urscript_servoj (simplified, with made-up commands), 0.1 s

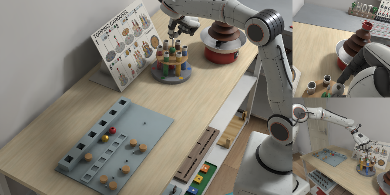R joints 24 23 84 -64 75 96, 622 -401 240, 31 -15 -94, -46 -89 -1, 12, tips 22 42 177, 22 88 178, 10 64 90, -14 61 80, -31 59 73. Torso joints 420. Base. Camera 115 1178 1290, 29 -70 -66, -92 -38 0
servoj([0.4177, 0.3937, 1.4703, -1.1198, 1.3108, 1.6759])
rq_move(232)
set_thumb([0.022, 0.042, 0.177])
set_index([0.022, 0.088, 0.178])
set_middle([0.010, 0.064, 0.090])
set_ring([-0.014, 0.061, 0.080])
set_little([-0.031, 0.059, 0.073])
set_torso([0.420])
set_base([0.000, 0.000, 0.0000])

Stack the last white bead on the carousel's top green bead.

servoj([0.4214, 0.3967, 1.4696, -1.1288, 1.3050, 1.6853])
rq_move(255)
set_thumb([0.023, 0.050, 0.174])
set_index([0.023, 0.081, 0.176])
set_ring([-0.015, 0.061, 0.079])
set_little([-0.031, 0.059, 0.072])
set_base([0.000, 0.000, -0.0002])
